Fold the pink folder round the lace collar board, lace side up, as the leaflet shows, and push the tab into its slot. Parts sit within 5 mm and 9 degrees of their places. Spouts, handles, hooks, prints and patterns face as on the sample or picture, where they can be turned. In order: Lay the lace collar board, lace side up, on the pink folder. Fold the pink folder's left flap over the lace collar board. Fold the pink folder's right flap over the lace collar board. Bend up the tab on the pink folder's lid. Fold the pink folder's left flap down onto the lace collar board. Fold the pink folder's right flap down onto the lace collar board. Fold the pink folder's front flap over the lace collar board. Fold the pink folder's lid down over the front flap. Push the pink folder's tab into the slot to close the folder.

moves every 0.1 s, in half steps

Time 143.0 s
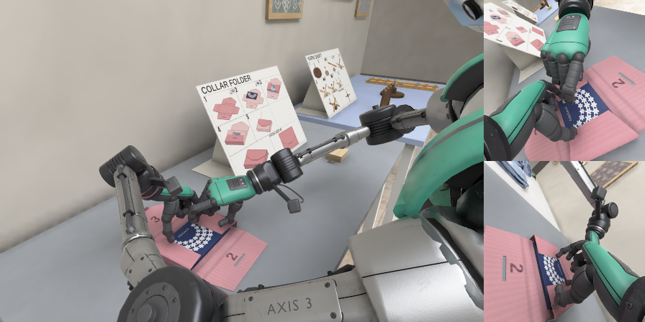C528 R484611378449586504421455458037t515511613i515583614m506544574r490541566l478539560e597572435 L471616380507599493447498416046t514495623i515411623m506457574r490460566l478461559e490571291

hold
Lt501501500
R500498500 L500510500
R506494498497502499500 Lt499500499
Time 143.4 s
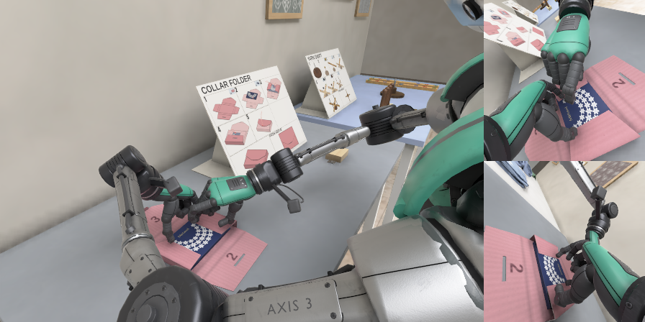C528 R484611378449586504421455458037t515511613i515583614m506544574r490541566l478539560e597572435 L471616380508599493447498415046t515496623i515411624m506457574r490460566l478461559e490571291

R514490493494502496500 L499512498500500500500
R533490486490504489500 Lt500500499
R549490478485506482500e517486511 L501512497t500500501i500498500
R561496469482508479500e520490510
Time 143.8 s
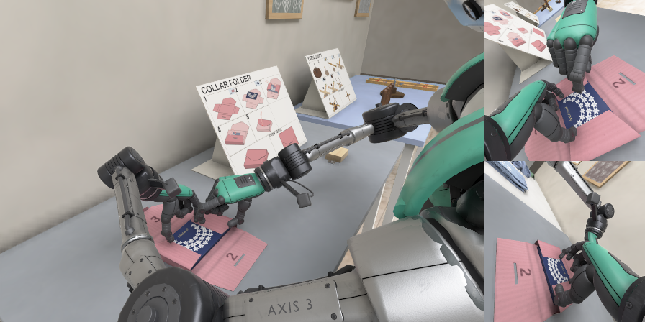C528 R491609374455589499417458463037t515511613i515583614m506544574r490541566l478539560e600570436 L471616380508599494447500415046t514495623i515411624m506457574r490460566l478461559e490571291

R565504463478510476500e519498506
R562516460480510473500
R556520461484508474500 Lt500501500
R541524466487504477500 Lt500501499
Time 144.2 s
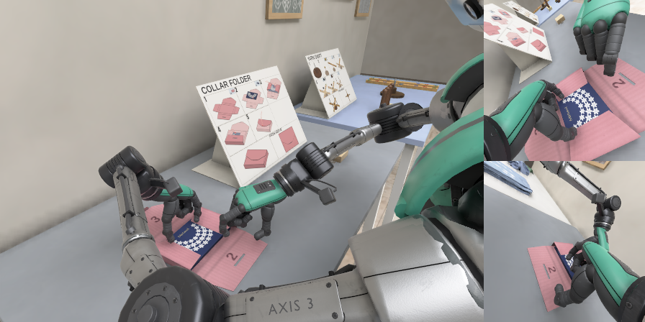C528 R505612366471595489408469475037t515511613i515583614m506544574r490541566l478539560e603571437 L471616380508600494447499415046t514495624i515412624m506457574r490460566l478461559e490571291

R529526475489504483500
R514522486 Li500498500
R505516496499500496500 Li500498500
R500510500
